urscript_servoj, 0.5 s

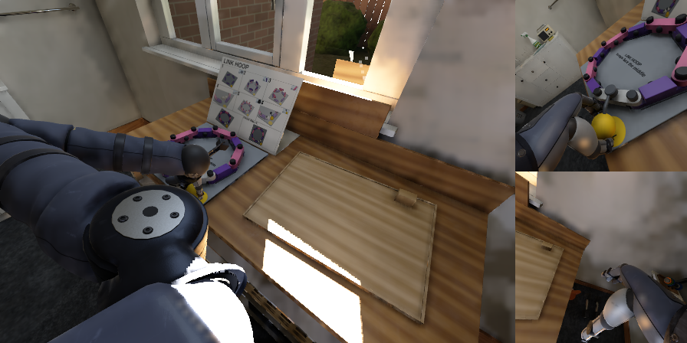R joints 111 36 -79 112 79 -96 74, 500 -96 1061, 0 0 -100, 100 0 0, 96, tips 15 -12 123, 21 106 124, 4 106 125, -13 107 122, -28 104 102. L joints 77 123 -106 138 43 -85 131, 185 553 776, 7 -1 -100, 27 -96 3, 41, tips 15 -17 124, 24 -74 125, 7 -73 125, -10 -43 56, -22 -42 51. Torso joints 567. Head 56 43. Camera 97 69 1283, 41 60 -69, 83 -56 0
servoj([1.9431, 0.6293, -1.3870, 1.9486, 1.3738, -1.6702, 1.2900]) # right
rq_move(0) # right
set_thumb([0.015, -0.012, 0.123]) # right
set_index([0.021, 0.106, 0.124]) # right
set_middle([0.004, 0.106, 0.125]) # right
set_ring([-0.013, 0.107, 0.122]) # right
set_little([-0.028, 0.104, 0.102]) # right
servoj([1.3394, 2.1550, -1.8432, 2.4036, 0.7520, -1.4905, 2.2864]) # left
rq_move(146) # left
set_thumb([0.015, -0.017, 0.124]) # left
set_index([0.024, -0.074, 0.125]) # left
set_middle([0.007, -0.073, 0.125]) # left
set_ring([-0.010, -0.043, 0.056]) # left
set_little([-0.022, -0.042, 0.051]) # left
set_torso([0.567])
set_head([0.9735, 0.7543])

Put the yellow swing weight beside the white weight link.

servoj([1.9430, 0.6308, -1.3866, 1.9499, 1.3741, -1.6702, 1.2900]) # right
servoj([1.3341, 2.1416, -1.8714, 2.3955, 0.7294, -1.4755, 2.3102]) # left
rq_move(185) # left
set_thumb([0.016, -0.032, 0.121]) # left
set_index([0.023, -0.066, 0.123]) # left
set_middle([0.007, -0.066, 0.123]) # left
set_little([-0.021, -0.041, 0.051]) # left
set_head([0.9706, 0.7551])
